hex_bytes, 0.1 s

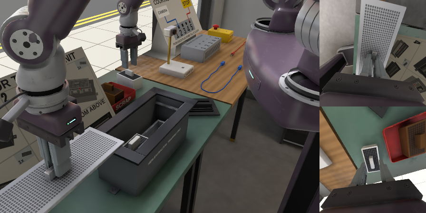R -105 445 1046, 1 100 -1, -65 0 -76, 38. L -161 339 351, -1 100 0, -87 -1 50, 11. Base. Camera 549, 2 52 85, 100 -4 0

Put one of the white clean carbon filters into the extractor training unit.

8017F881B80080080099A800800800800800800FFF800800800
